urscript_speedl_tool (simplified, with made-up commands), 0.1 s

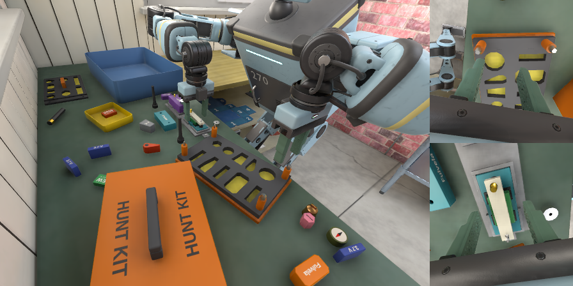R -42 370 625, 0 100 1, 83 0 55, 57. L 183 282 337, 1 100 0, -83 1 -56, 45. Base. Camera 419, 4 62 78, 100 -7 0

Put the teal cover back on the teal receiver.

right: speedl(in_tool([0.051, -0.061, -0.074, 0.00, 0.00, 0.00]), a=5)
right: rq_move(122)
left: speedl(in_tool([0.000, 0.000, 0.000, 0.00, 0.00, 0.00]), a=5)
left: rq_move(150)
set_base([0.000, 0.000, 0.00])
